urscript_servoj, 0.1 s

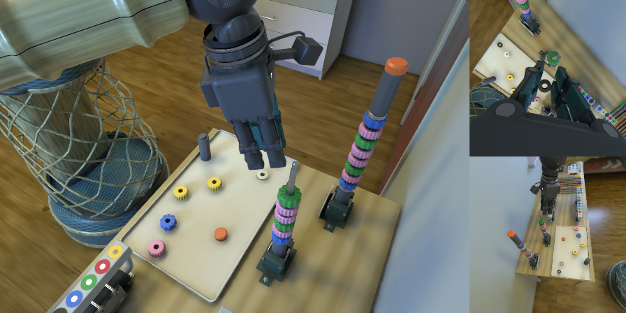R joints 100 44 94 86 93 88 20, 881 -233 338, 21 11 -97, 40 -92 -1, 24. Torso joints 565. Camera 995 -513 663, -33 57 -75, 87 49 -2
servoj([1.7470, 0.7612, 1.6371, 1.5038, 1.6164, 1.5352, 0.3411])
rq_move(201)
set_torso([0.565])

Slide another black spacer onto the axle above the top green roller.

servoj([1.7518, 0.6991, 1.6490, 1.3976, 1.6030, 1.5478, 0.2980])
rq_move(221)
